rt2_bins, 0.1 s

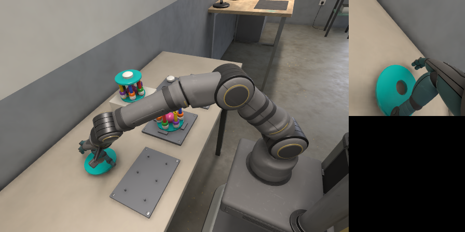R 582 260 26, 0 0 -100, 100 1 0, 81, tips 13 -27 93, 18 106 93, 3 106 94. Base. Camera 163 454 545, 36 -63 -68, -90 -44 -7

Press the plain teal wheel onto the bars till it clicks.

0 128 128 127 128 128 128 0 128 130 129 128 125 130 128 124 131 128 128 128
